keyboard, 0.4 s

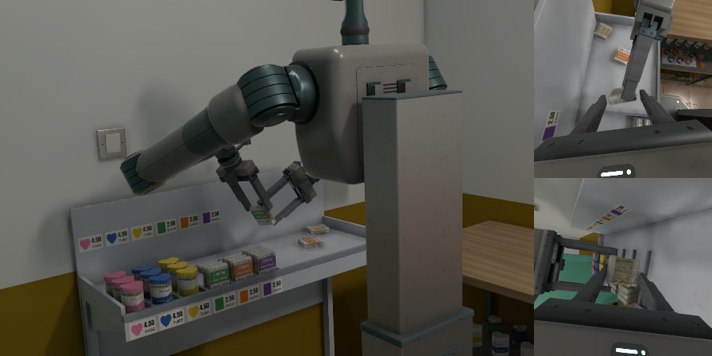R -22 472 1915, -76 53 -38, 44 85 31, 74. L -53 450 1904, 40 87 29, 75 -13 -65, 78. Base. Camera 630, -1 19 98, 100 5 0

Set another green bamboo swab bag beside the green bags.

R> x3 L> d1 f1 x14
